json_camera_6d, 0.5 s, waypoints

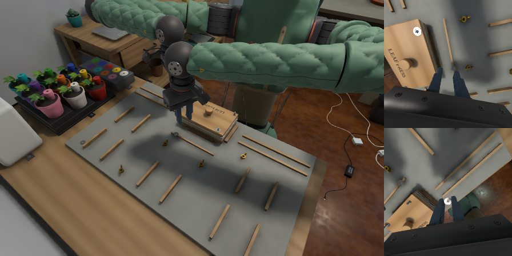R -68 -158 786, 0 66 75, -44 -68 59, 17. L -26 -34 678, 0 66 75, -86 39 -34, 26. Camera 598, 0 -66 -75
{"right": {"position": [-0.068, -0.158, 0.786], "rotation": [-0.899, 0.328, -0.291, -0.438, -0.677, 0.591], "gripper": 0.017}, "left": {"position": [-0.026, -0.034, 0.678], "rotation": [0.513, 0.644, -0.568, -0.858, 0.387, -0.336], "gripper": 0.026}}

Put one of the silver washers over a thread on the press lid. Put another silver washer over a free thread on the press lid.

{"right": {"position": [0.021, -0.143, 0.783], "rotation": [-0.899, 0.331, -0.288, -0.439, -0.676, 0.593], "gripper": 0.015}, "left": {"position": [-0.057, -0.006, 0.716], "rotation": [0.649, 0.574, -0.500, -0.761, 0.489, -0.426], "gripper": 0.026}}
